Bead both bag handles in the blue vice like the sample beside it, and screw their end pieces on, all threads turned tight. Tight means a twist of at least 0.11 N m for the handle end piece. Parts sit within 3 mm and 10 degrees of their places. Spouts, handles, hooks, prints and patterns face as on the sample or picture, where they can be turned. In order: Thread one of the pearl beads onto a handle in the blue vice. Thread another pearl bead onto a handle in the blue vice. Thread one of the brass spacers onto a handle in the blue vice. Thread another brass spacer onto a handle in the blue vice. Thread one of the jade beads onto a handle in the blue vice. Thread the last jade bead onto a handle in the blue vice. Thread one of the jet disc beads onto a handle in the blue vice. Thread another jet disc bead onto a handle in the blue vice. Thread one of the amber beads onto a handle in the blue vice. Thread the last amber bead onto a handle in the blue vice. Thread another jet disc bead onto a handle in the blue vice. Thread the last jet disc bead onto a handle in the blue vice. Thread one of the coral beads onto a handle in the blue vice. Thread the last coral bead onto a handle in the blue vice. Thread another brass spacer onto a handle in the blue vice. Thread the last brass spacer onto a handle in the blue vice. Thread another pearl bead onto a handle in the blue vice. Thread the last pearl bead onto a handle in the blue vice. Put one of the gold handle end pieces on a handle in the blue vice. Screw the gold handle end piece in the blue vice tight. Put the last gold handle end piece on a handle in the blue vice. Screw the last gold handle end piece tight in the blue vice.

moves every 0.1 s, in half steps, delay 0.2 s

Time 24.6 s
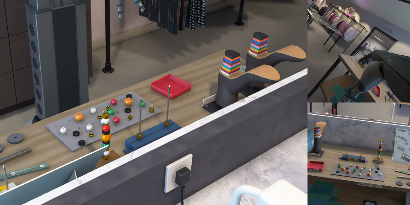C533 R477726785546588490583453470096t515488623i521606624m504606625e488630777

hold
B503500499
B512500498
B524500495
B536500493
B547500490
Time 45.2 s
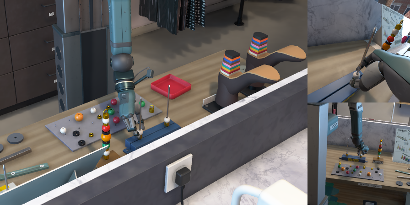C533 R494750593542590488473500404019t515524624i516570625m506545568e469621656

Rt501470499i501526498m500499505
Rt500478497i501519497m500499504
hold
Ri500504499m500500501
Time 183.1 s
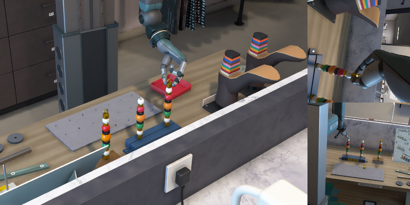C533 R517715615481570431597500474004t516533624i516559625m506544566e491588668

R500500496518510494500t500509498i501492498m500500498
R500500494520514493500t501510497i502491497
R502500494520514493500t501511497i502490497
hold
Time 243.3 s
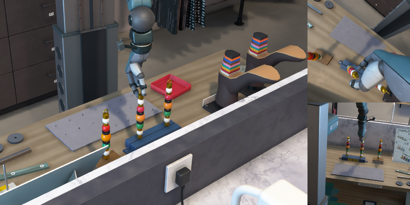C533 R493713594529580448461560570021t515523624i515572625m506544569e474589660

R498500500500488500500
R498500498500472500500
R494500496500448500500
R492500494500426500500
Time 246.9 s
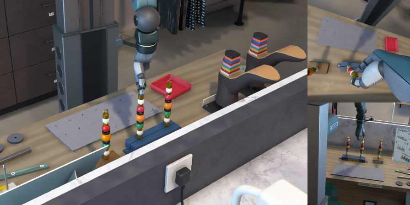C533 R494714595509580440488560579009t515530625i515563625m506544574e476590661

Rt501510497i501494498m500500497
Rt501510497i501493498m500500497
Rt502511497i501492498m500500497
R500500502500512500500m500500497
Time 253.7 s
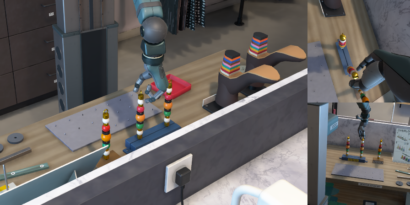C533 R495714593440580507579560490020t515523625i515571625m507544574e478606658

R494500514500388500500
R492500512502388500500
R490500510502390500500
R488500506500394500500
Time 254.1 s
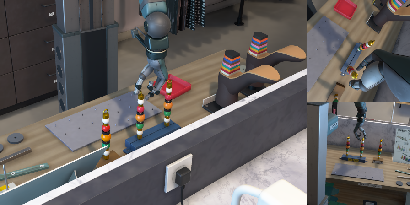C533 R495714594455580460560560552020t515523625i515571625m507544574e479597660

R488498504500400500500
R490498504500414500500t500510500i501491500
R492500504500438500500t500504499i501498500
R494500504500462500500t500502500i500498500
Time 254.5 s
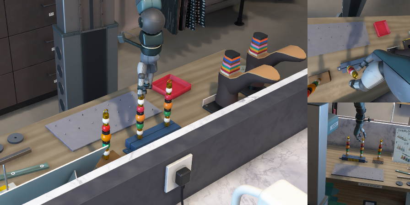C533 R494714594494580440508560579019t515523625i515570625m507544574e477591661

R498500504502482500500i500495500
Ri500496500
R500500502500500500500t500501500i500495500
Rt500506499i500497499
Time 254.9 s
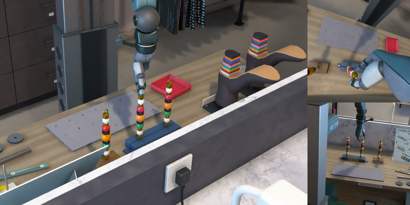C533 R494714595509580441488560579014t516525625i516564626m507544574e476590660

R500500500t500512497i501492497m500499498
R502500500500506500500t501518495i502487495m500500497
R504500502500520500500m500500497
R506500502500540500500t501517495i502488496m500500497
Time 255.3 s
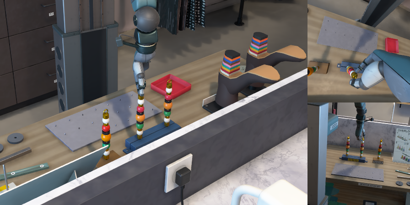C533 R494714595509580441488560579011t515526625i516561625m507544573e476590661

R510502500500564500500m500500497
R512502498500584500500t502517495m500500497
R514502496500598500500i501490497m500500497
R514502492500608500500
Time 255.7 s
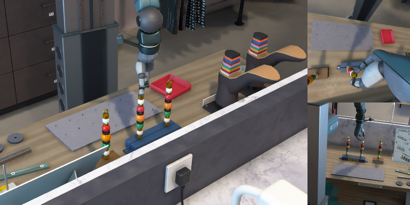C533 R495714595487580441517560578009t514527624i516559624m507544569e478592661

R514500488500612500500t504517495m500500497
R512502486500612500500
R508502484498614500500m500500497
R504502484498616500500
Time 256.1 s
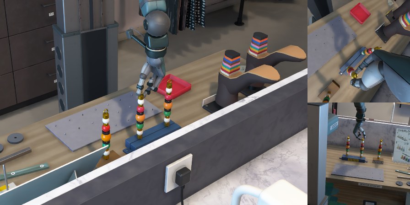C533 R496714594449580468567560544009t514527624i516558624m507544566e479601659

R502502482498618500500
R498500482500618500500
R494500482500618500500t505518495i501492497m500501499
R490500484498620500500
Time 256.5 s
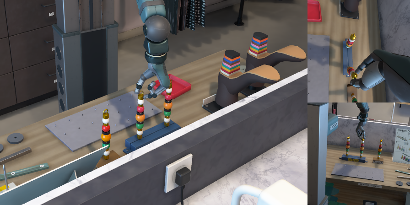C533 R496714592442580517577560479009t514527624i516558624m507544563e477610658

R486500486498620500500
R482500488500620500500t498512497i501491497
R478500491500620500500t497508498i501492498
R480500497500618500500t496509497i501491497
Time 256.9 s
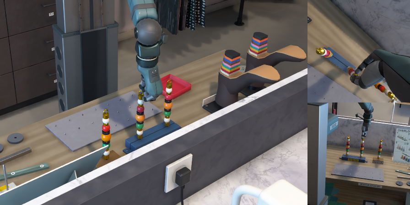C533 R495714591475580555533560427002t520534623i516557624m507545562e472612656

R480500503500616500500t496511497
R480500507500616500500t497512496i502489496
R482500512502616500500
R486500516502612500500
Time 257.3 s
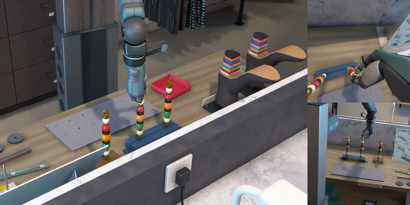C533 R494714591526580554466560428002t519534623i516557624m507545562e468603656

R490500518502610500500
R493500520500610500500t496511497
R497500522500608500500
R501502522502606500500
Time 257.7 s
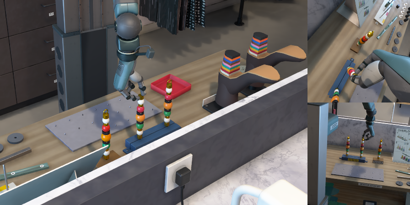C533 R492714592558580517424560477002t519535623i516557624m507545562e468594657

R505502520502604500500
R510500518500600500500t495509497i502490497
R514502516500594500500i501491497
R514502512500582500500t494508497
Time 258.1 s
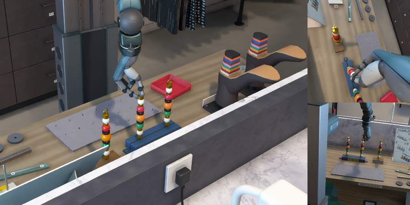C533 R492714593556580477426560531002t519535624i516557624m507545562e470590658

R514502508500560500500t494507497i501492497
R512502504500538500500t496504499i501495499
R510502500t499501500i500499500
R510502496t500499500i500502500
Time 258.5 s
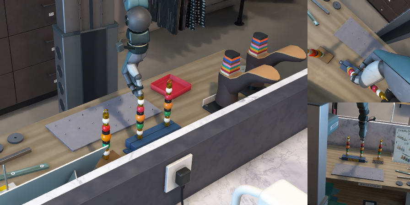C533 R492714595531580449458560568002t519534624i516557624m507545562e473589660

Rt500497500i499504500
Rt499492500i500509500m500500502
Rt497489500i499513500
R504500498500500500500t496491500i499512500m500499507
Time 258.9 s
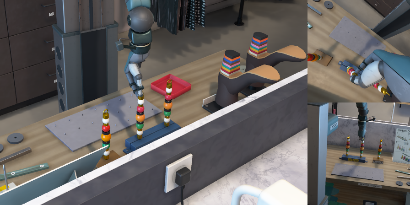C533 R493714594529580448461560570006t520531624i516560625m507545562e474589660

Rt497496500i499506500m499500506
Ri500500501m499500506
Rm500499505
R500500500500498500500m500500502
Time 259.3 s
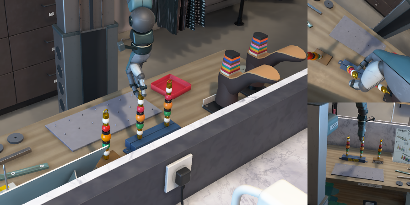C533 R494714594529580448461560570022t516522624i515573625m506544569e474589660

R500500500500488500500m500500502
R498500498500472500500m500500502
R494500496500448500500
R492500494500426500500
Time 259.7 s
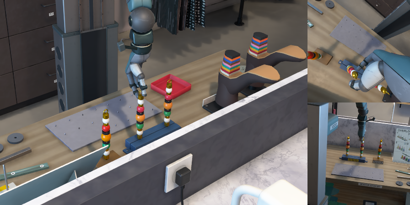C533 R494714594531580449459560569021t516522624i515571626m506544572e474589660

R492500490500410500500
R492500488500402500500
R496500488500396500500
R498498488500394500500
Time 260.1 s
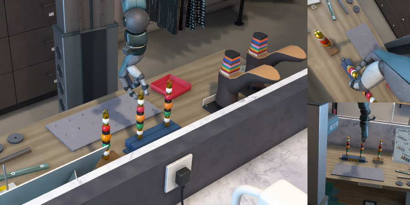C533 R493714594552580470431560541021t516522624i515571626m506544574e471590659

R500500488498392500500
R504500488498390500500
R506500486500390500500
R508500488500390500500
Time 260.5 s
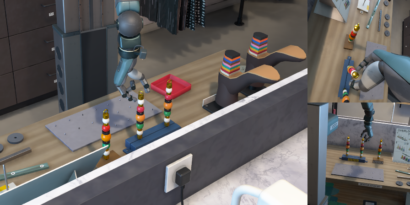C533 R493714593557580521425560473021t516522624i515571626m506544574e468596657

R510500492500388500500
R512500494500386500500
R514500496500384500500
R516500500500382500500
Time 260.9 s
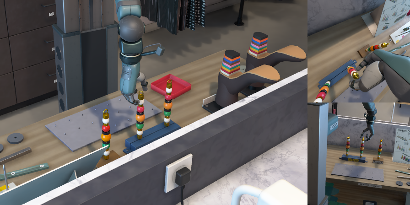C533 R494714592523580556469560427021t516522624i515571626m506544574e469605656

R514500502500382500500
R512500506500382500500
R512500508500382500500
R510500510500382500500
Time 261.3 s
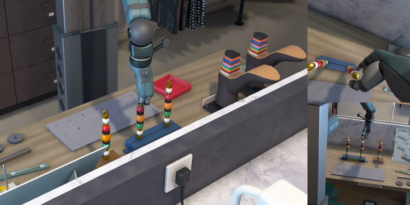C533 R495714592473580554536561429021t516522624i515571626m506544574e473612657

R508500512500382500500
R504500514500382500500
R500498514500384500500
R498498516500384500500
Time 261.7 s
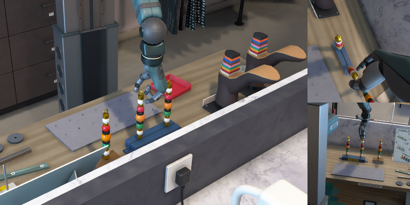C533 R495714593441580514578560482021t516522624i515571626m506544574e478607658

R496500514500386500500
R494500512500388500500
R492500510500390500500
R490498508500392500500
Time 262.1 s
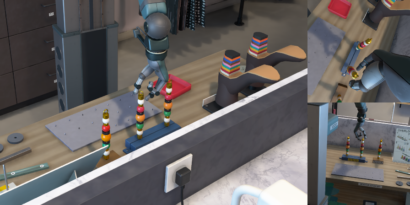C533 R495714594448580470570560539021t516522624i515571626m506544574e479600659

R488500506502396500500
R488500504502406500500t500503501i500496500
R490500502500426500500t499511501i500489500
R494500504500450500500t500511500i500494500
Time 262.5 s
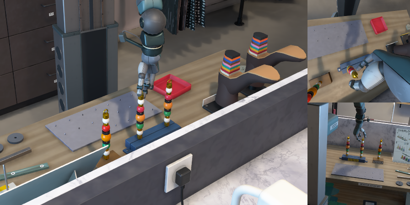C533 R495714594485580442520560577021t516522624i515571626m506544574e478593660

R496500504500472500500t500506500i500493500
Rt500502499i500497499
R500500502t500507498i501492498m500500499
Rt501513496i502488496m500500497
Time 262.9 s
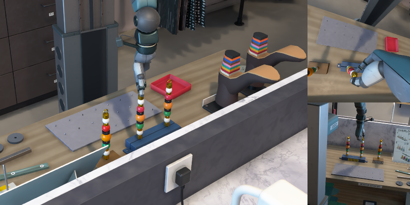C533 R494714595509580440488560579008t515530625i515563626m506544574e476590660

Rt501515496i502487496
Rt500515496i502487496m500500497
R502500502500506500500m500500497
R504500502500520500500t500515495i502487495m500500497
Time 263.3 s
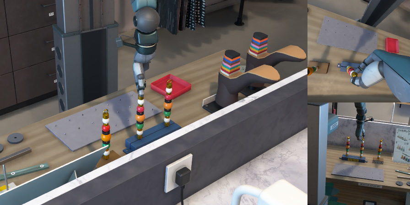C533 R494714595509580441488560579005t516532624i516560625m506544572e476590660

R506500502500540500500t500514496i502488496m500500497
R512500500498564500500t500513496i502490497m500500497
R516498498498584500500
R516498494498598500500t500512496m500500497
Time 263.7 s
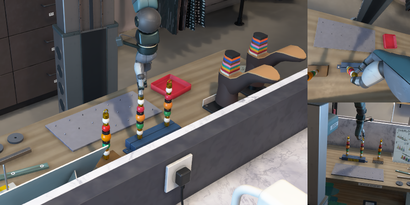C533 R494714595496580441505559580005t516532624i516559625m507544568e477592660

R516500492498608500500i501491497m500500497
R516500488498612500500t501511497m500500497
R512500486498612500500m500501498
R510498482498614500500t502513496
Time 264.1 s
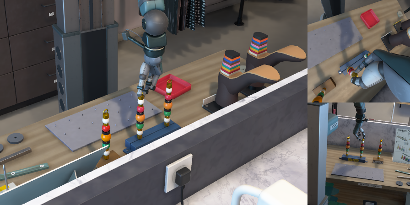C533 R495714594457580458557560557005t515531624i517559625m507544564e479599660

R507498480498616500500t502514496i501491497
R503500480498616500500
R499500480500618500500
R494498482500620500500
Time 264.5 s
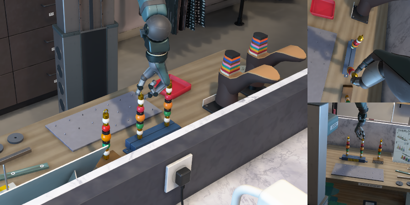C533 R496714593440580497580560504006t515531624i517559625m507545563e478606659

R490498484498620500500
R488498486498620500500
R486498488500620500500
R482498492500618500500
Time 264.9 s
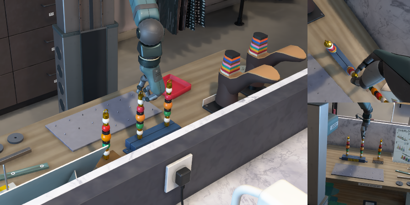C533 R495714592464580548548560436006t515531624i516559625m507545563e473612657

R482498496500618500500
R482498500500618500500t504514496
R482498506500616500500
R484498508500614500500
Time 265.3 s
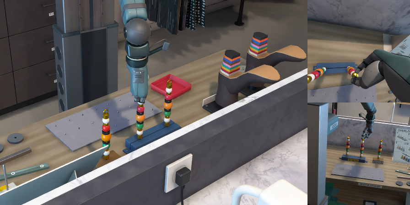C533 R494714591514580559482560422006t514531624i516559625m507545563e469605656

R488500512500614500500
R490500514502612500500
R494500516502610500500
R498500516502608500500
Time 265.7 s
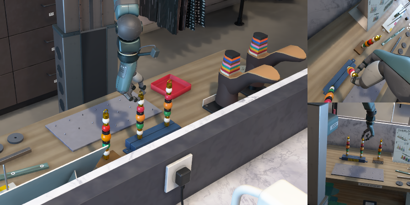C533 R492714592553580528430560461005t515532624i516559625m507545563e468596657

R500498516502606500500
R504500516500604500500
R508500516500602500500
R508500514500596500500
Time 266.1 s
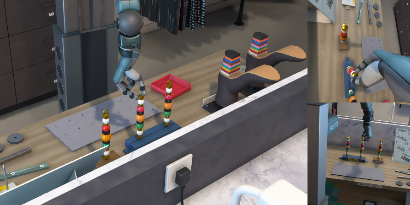C533 R492714593558580483424560523005t516532624i516559625m507545563e470590659

R510500510502582500500
R508500506500560500500
R506500502500538500500t501508498i501494498
R504500500500518500500t500501500i500499500
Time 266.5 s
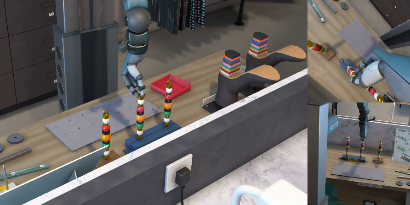C533 R493714595535580452453560565005t517532624i516559625m507545563e473589660

R504500496t500498500i500502500
Rt500496500i500503500
Rt500492500i500508500m500500502
R502500498t499492500i499510500m500499505
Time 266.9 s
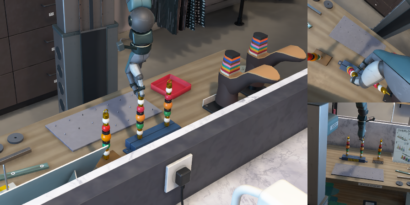C533 R493714595529580448461560570007t517531625i516561625m507545563e474589660

Ri498510500m500498507
Rt499498500i499504500m500499507
Rt499500500i499500500m500500506
Rt499500500i500498500
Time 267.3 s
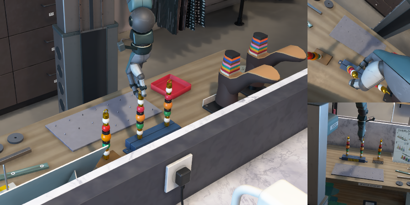C533 R494714594529580448461560570020t516523624i515572625m507543569e474589660

R500500500500496500500
R498500498500482500500
R496500496500464500500
R492500494500440500500
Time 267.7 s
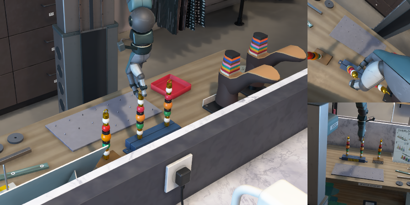C533 R494714594531580448459560569020t515523624i515571625m507544573e474589660

R492500492500420500500
R492500490500406500500
R494500490500400500500m499500501
R496500488500396500500
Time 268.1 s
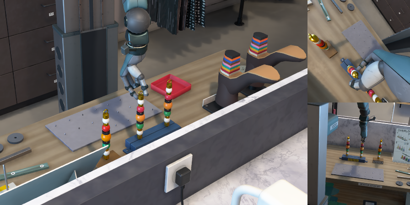C533 R493714593551580469432560542020t515523624i515571625m507544573e471590659

R498500488500394500500
R502500488500394500500
R504500488498394500500
R506500488498392500500
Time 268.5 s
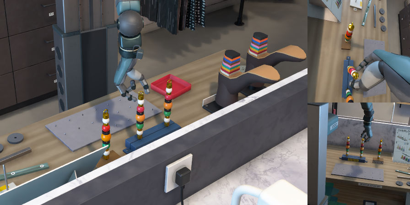C533 R493714593559580514422560483020t515523624i515571625m506543574e468595657

R510498490500388500500
R512500492500386500500
R512500494500386500500
R514500498500386500500
